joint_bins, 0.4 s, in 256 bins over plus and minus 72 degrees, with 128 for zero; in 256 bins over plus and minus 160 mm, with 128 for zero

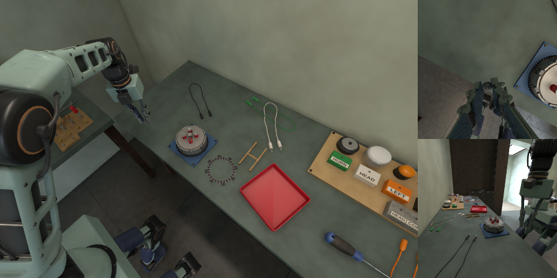R joints -5 31 40 91 -22 65 4, 460 284 133, 0 0 -100, 72 -69 0, 17. Torso joints 301. Base. Camera 316 -253 689, 35 41 -84, 66 -75 -9

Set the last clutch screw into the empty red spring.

153 123 129 133 131 127 104 0 128 128 128 128
